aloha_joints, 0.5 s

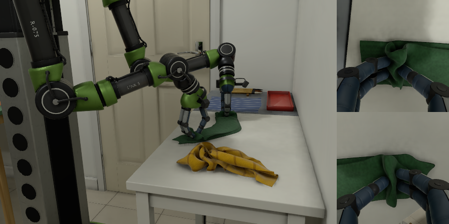R joints -37 0 106 8 -67 169, 433 60 823, 0 1 -100, -68 -73 -1, 12, tips 0 -15 144, 12 14 146, -12 14 146. L joints 23 10 95 41 -109 91, 501 327 823, 0 0 -100, 20 -98 0, 12, tips 0 16 145, 12 -12 146, -12 -13 146. Torso joints 619. Base. Camera 659 -854 1154, -31 91 -27, 95 32 -4
[0.406, 0.169, 1.657, 0.724, -1.894, 1.583, 0.09, 0.000, 0.016, 0.145, 0.012, -0.012, 0.146, -0.012, -0.013, 0.146, -0.642, 0.005, 1.853, 0.131, -1.164, 2.950, 0.09, 0.000, -0.015, 0.144, 0.012, 0.014, 0.146, -0.012, 0.014, 0.146, 0.619, 0.000, 0.000, 0.000]

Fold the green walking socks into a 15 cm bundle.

[0.407, 0.172, 1.653, 0.724, -1.894, 1.582, 0.38, 0.000, 0.034, 0.146, 0.012, -0.032, 0.147, -0.012, -0.032, 0.146, -0.642, 0.004, 1.853, 0.131, -1.164, 2.950, 0.39, 0.000, -0.034, 0.145, 0.012, 0.033, 0.147, -0.012, 0.033, 0.147, 0.619, 0.000, 0.000, 0.000]
